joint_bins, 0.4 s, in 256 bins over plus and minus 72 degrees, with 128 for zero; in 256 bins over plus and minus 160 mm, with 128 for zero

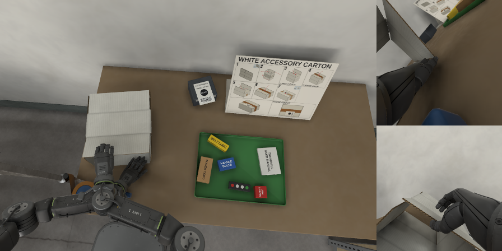R joints 56 28 -82 113 -9 -60 84, 534 46 219, 51 32 -80, 78 23 59, 29, tips 13 19 104, 18 60 105, 4 61 106, -11 61 102, -23 62 92. L joints 36 13 -79 81 -6 -57 68, 497 -40 -25, 18 0 -98, -94 29 -17, 25, tips 47 -88 62, 23 -120 79, 4 -130 84, -15 -122 81, -34 -103 71. Torso joints 754. Base. Camera 431 -308 1066, 31 7 -95, 22 -98 0

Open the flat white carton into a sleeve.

131 144 130 150 135 122 126 94 128 127 129 128 128 128 128 128 128 128 128 128 128 128 128 129 130 129 133 130 124 127 29 128 128 128 128 128 129 128 128 128 128 128 128 128 128 128 128 128 128 128
